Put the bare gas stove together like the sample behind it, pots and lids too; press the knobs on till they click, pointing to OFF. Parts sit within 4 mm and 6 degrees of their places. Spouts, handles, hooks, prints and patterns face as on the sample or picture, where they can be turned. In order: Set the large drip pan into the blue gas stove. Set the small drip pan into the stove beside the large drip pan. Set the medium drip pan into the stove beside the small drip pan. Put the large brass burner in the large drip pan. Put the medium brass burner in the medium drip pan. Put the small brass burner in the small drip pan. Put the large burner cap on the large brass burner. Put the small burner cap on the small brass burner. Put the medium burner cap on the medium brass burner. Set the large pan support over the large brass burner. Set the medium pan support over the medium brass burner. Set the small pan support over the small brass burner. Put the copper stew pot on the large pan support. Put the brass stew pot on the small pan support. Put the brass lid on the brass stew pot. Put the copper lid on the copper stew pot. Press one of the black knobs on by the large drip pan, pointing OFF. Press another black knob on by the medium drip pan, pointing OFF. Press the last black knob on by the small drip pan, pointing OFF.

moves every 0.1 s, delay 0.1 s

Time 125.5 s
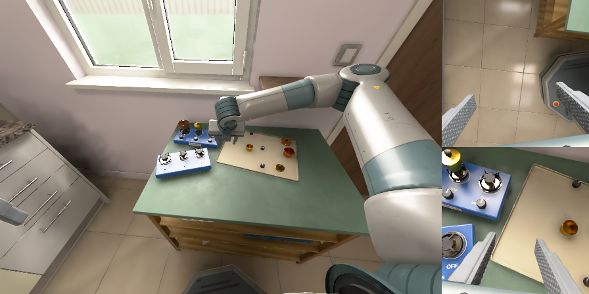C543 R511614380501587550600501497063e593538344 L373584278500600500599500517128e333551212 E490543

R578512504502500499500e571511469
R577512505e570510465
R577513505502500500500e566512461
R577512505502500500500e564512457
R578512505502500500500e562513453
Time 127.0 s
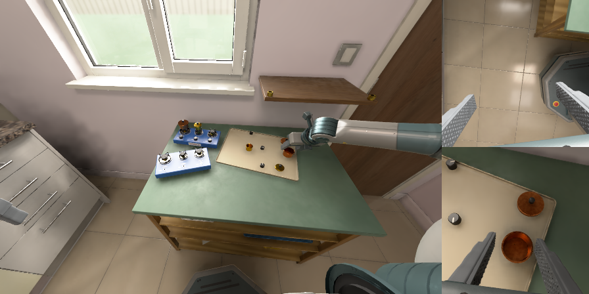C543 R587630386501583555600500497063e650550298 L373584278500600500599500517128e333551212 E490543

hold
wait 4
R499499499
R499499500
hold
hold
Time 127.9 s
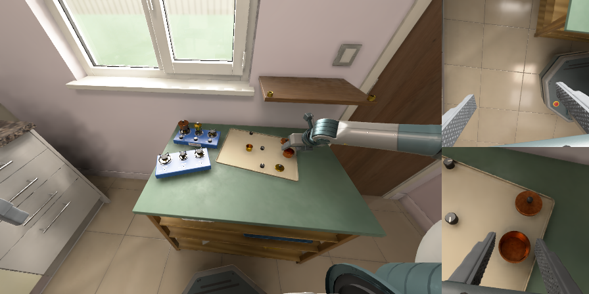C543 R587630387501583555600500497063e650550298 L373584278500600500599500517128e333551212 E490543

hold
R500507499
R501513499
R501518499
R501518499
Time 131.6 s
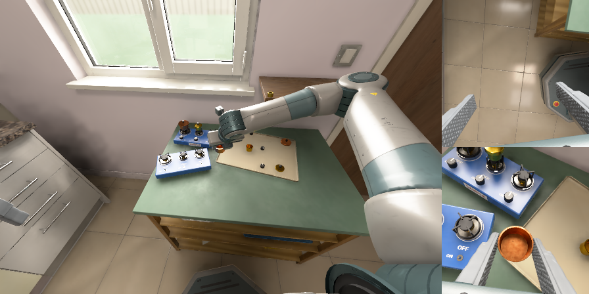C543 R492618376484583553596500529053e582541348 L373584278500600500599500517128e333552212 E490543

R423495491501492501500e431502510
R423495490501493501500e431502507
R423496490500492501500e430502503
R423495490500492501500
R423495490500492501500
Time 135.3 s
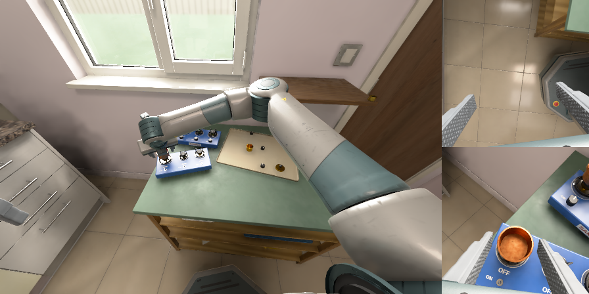C543 R432621369473583549588500547072e532546348 L373584278500600500599500517128e334551212 E490543

R504467500
R510452501e510469499
R524450505501502500500
R542460510501503501500
R558479513502504501500
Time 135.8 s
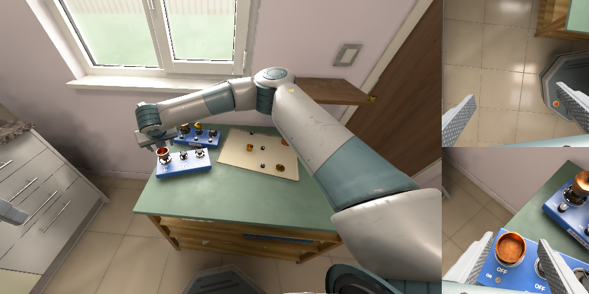C543 R436607370474583550588500547072e539536348 L373584278500600500599500517128e334551212 E490543

R568497516502505501500
R572509517502505501500e563505505
R572515517502505501500e562507502
R572517517502505501500
R572518517502505500500
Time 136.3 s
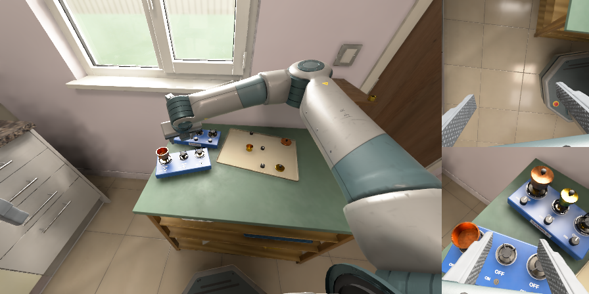C543 R461607376475581553591500541072e563536349 L373584278500600500599500517128e333551212 E490543

R573518517502505500500e564514494
R573518517502505500500e564512490
R573518516502506501500e564512487
R573518516502506501500e563514484
R573517517502506501500e562515481
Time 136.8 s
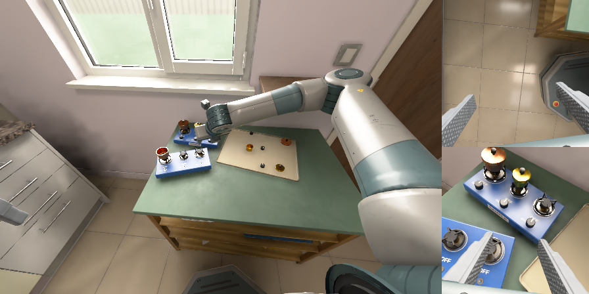C543 R488614383478579557594500535072e588541346 L373583278500600500599500517128e333551212 E490543

R573518517502505500500e561515478
R573519517502505500500e560514475
R573518517502505500500e558515472
R572518517503505501500e555513470
R571519516502505501500
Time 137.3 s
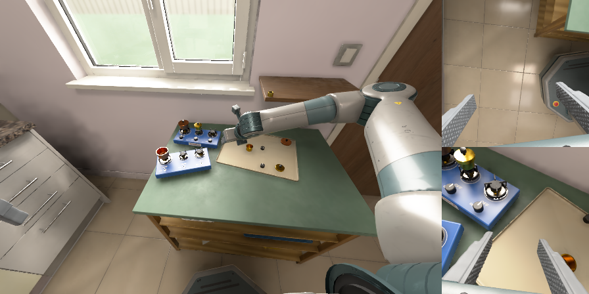C543 R516621391482577561596500529072e612547336 L373584278500600500599500517128e333552212 E490543

R563520514502505500500
R550521511502504500500
R533518507
hold
R509505501
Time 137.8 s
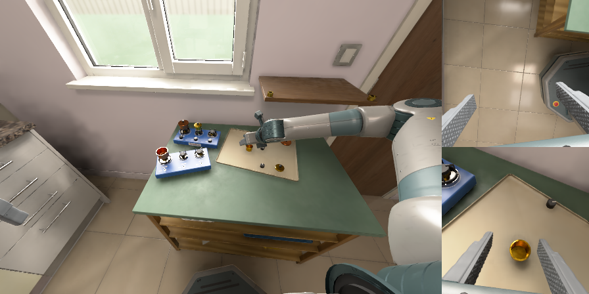C543 R536629395484576563597500524072e624552328 L373584278500600500599500517128e333552212 E490543

R503501500
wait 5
R500499499
hold
hold
R499505500500500500475
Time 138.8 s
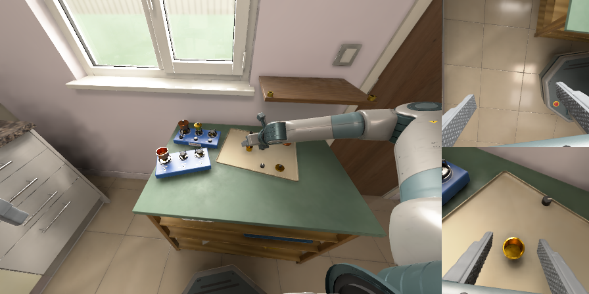C543 R537630396485576564597500523072e625553327 L373584278500600500599500517128e333552212 E490543

R499512501e495505504
R499517501e495508504
R500517500e494508504
R500512499
hold
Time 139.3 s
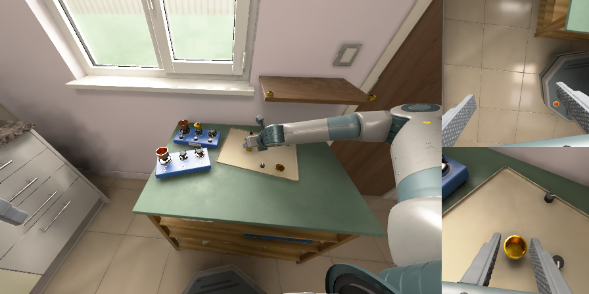C543 R537635396485576564597500523047e623555329 L373584278500600500599500517128e333551212 E490543

hold
hold
hold
R501499500500500500460
R501499500500500500460
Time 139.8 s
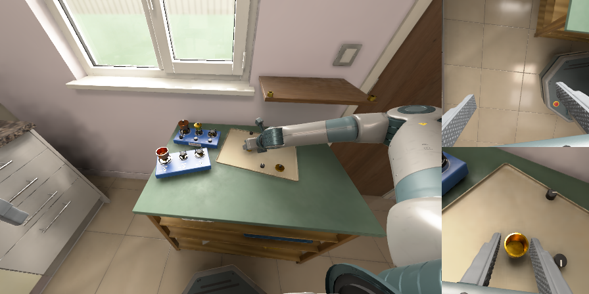C543 R537636396485576564597500523038e623555329 L373584278500600500599500517128e333552212 E490543

R501499500500500500460
R501499499500500500490
R501497499500500500490
R501489499500500500490
R499478499
R490464497
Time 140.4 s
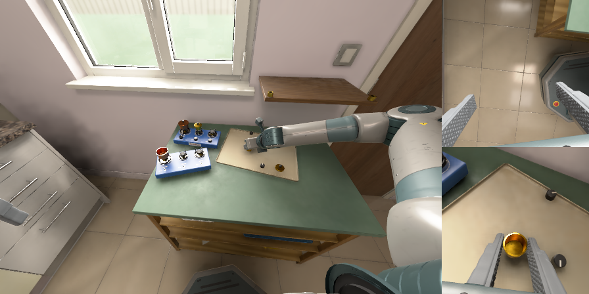C543 R537635396485576564597500523037e624554328 L373584278500600500599500517128e333552212 E490543

R478455494500499500500e490475508
R461458489e475475518
R447468485500498500500e463482525
R437480482500497500500e452489530
R432487482500497500500e444494532
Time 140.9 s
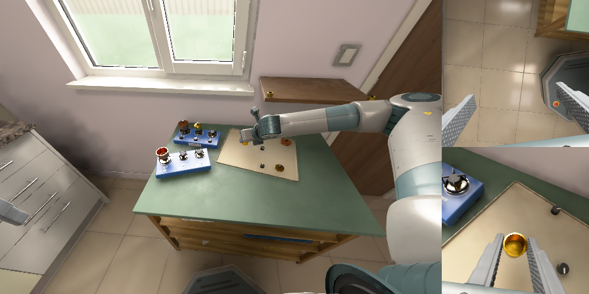C543 R525621393484576563597500525037e614547335 L373584278500600500599500517128e333551212 E490543

R431491481500497500500e440495531
R431493481500497500500e437498529
R430494480500496501500e437499525
R430493480500496501500e434499522
R430494480500496501500e435499519
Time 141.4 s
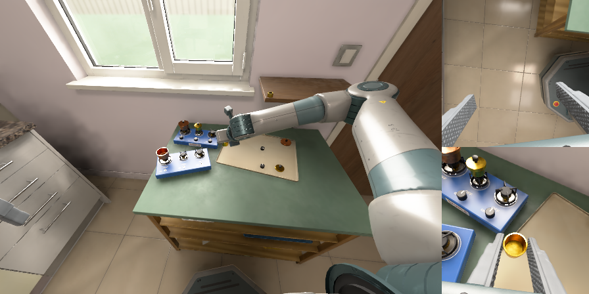C543 R495618385481576562596500529037e591546346 L373584278500600500599500517128e333552212 E490543

R431493481e433500516
R430493481500497501500e431500512
R430493481501497500500e430499509
R431494481501496500500e433501506
R434495481e436501503
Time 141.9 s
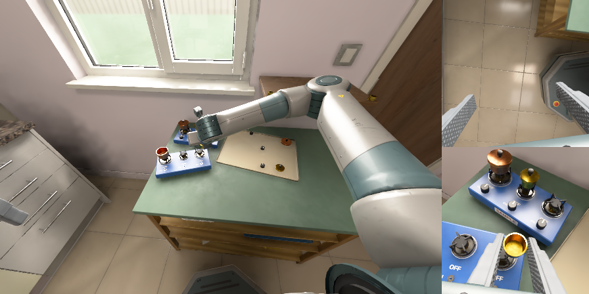C543 R471615379479576562595500533037e564544350 L373583278500600500599500517128e333550212 E490543

R446501484500497501500e446505500
R460506488
R477506493
hold
hold
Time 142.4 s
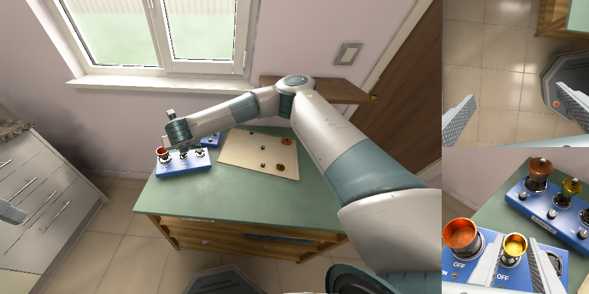C543 R453616374477576561594500535037e550545350 L373583278500600500599500517128e334550212 E490543

hold
hold
R501501499
R501504498
R502507498
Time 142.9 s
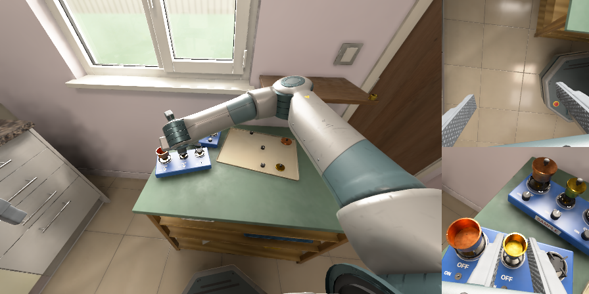C543 R452616374476576561593500536037e549546350 L373583278500600500599500517128e333550212 E490543

R502509499
R501507499
hold
hold
R501500499
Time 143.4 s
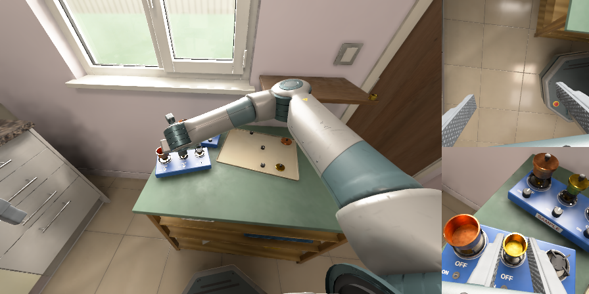C543 R452619374476575561593500536037e549548350 L373583278500600500599500517128e333550212 E490543

hold
hold
R501500499500500500519
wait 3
R501493499
R501483499
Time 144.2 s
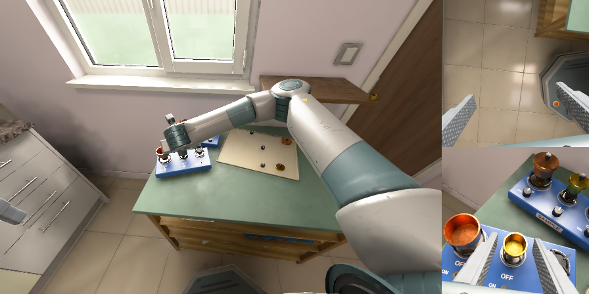C543 R453619374477576561593500536056e549548350 L373583278500600500599500517128e333550212 E490543

R506470499
R515458498499500500500e515469498
R531458497498500499500e529469498
R548469496497500499500e547476498
R561487494497500499500e557488497
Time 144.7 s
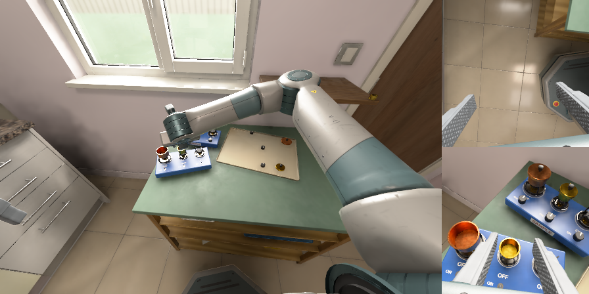C543 R458607373477576560593500536056e557538350 L373583278500600500599500517128e334550212 E490543

R569501493496500499500
R571509493496500498500
R572513492496500498500e567505489
R572515492496500498500e568508486
R572515492496500498500e569508482
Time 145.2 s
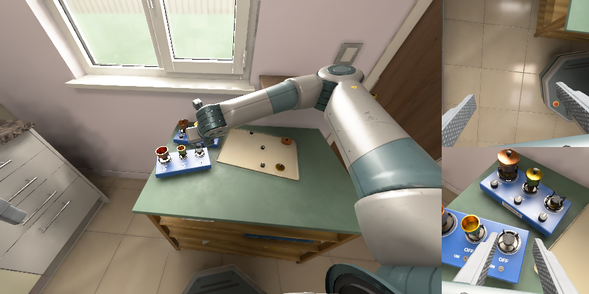C543 R483608371478579557593500536056e583538347 L373582278500600500599500517128e333550212 E490543

R572514492496500498500e569508478
R572515492496500498500e570506473
R572515492496501498500
R572514492495501499500
R572514492495501498500e566509461
